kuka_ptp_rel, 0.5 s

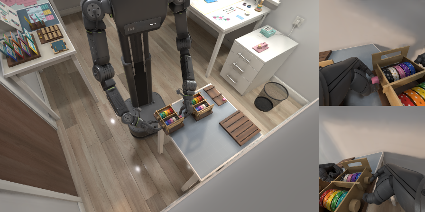R joints 14 12 -24 49 108 -41 -40, 476 -55 40, -12 86 -50, 99 14 0, 21, tips 12 16 104, 13 63 105, 6 36 62, -8 34 56, -18 33 50. L joints 1 14 -21 79 31 -27 27, 479 96 41, 10 -58 -81, -99 -16 -1, 7, tips 12 -25 104, 13 -51 105, 6 -37 53, -9 -35 47, -18 -35 43. Torso joints 919. Base. Camera 903 -245 986, -49 22 -84, 39 92 1

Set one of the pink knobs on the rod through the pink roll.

L: PTP_REL {A1 0.24, A2 -0.86, A3 -0.04, A4 -0.45, A5 -0.68, A6 -0.08, A7 0.15}
L: GRIP(0.0)
